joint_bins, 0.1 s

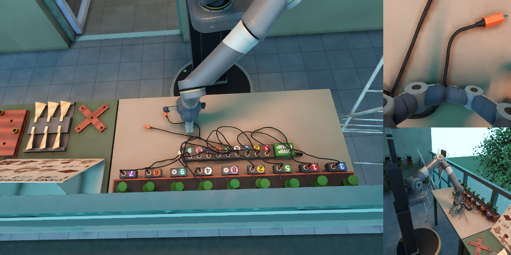R joints -25 60 -53 119 55 45 97, 466 -196 20, -7 -14 -99, -100 1 7, 0, tips 0 -12 159, 30 95 176, 0 6 161, -30 95 176. Torso joints 741. Base. Camera 959 -177 1009, -42 0 -91, 14 99 -7

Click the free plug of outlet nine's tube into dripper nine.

126 127 129 130 128 127 127 0 128 128 128 128 128 128 128 128 128 128 128 128 128 128 128 128
